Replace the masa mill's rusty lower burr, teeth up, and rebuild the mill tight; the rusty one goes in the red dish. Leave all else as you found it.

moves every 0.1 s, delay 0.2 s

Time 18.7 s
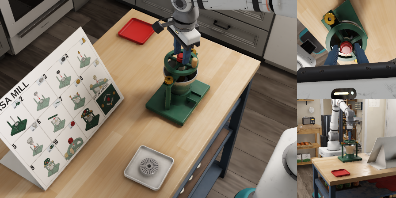C550 R530727483500600500452500588039e604644434

hold
hold
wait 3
R499500501500477500500
R499500501500454501500
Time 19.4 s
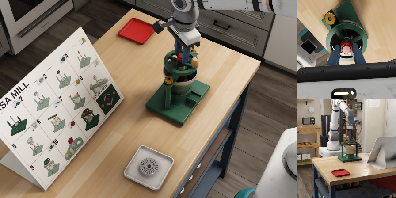C550 R530727483500600500452500588030e604644434

R499500501500443501500
R499500500501442500500
R499500500501442500500
R499500500500442501500
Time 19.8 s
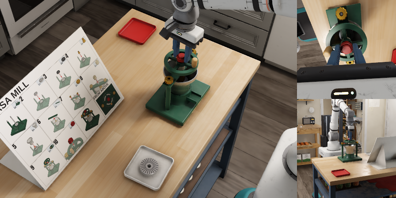C550 R530727483500600500415500553030e604644434

R499500500500442501500
R499500500500442501500
R499500500500442501500
R499500500501443501500
